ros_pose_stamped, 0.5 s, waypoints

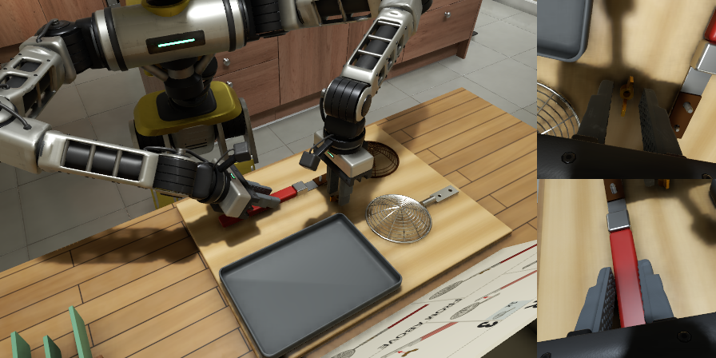R 408 99 892, -15 75 -64, 98 21 1, 23. L 443 228 894, 0 0 -100, -98 -22 0, 26. Base. Camera 952 -34 1468, -71 18 -69, 29 96 -5
right_pose: {position: {x: 0.4083, y: 0.0993, z: 0.8924}, orientation: {x: -0.569, y: -0.704, z: -0.270, w: 0.328}}
right_gripper: {position: 0.0230}
left_pose: {position: {x: 0.4433, y: 0.2277, z: 0.8935}, orientation: {x: 0.780, y: -0.625, z: -0.001, w: 0.002}}
left_gripper: {position: 0.0262}
base: {forward: 0.0000, left: 0.0000, turn_left: 0.000}

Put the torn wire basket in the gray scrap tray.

right_pose: {position: {x: 0.4071, y: 0.0988, z: 0.8895}, orientation: {x: -0.569, y: -0.706, z: -0.268, w: 0.327}}
right_gripper: {position: 0.0002}
left_pose: {position: {x: 0.4030, y: 0.2509, z: 0.9214}, orientation: {x: 0.783, y: -0.622, z: -0.001, w: 0.002}}
left_gripper: {position: 0.0302}
base: {forward: -0.0002, left: 0.0000, turn_left: 0.000}
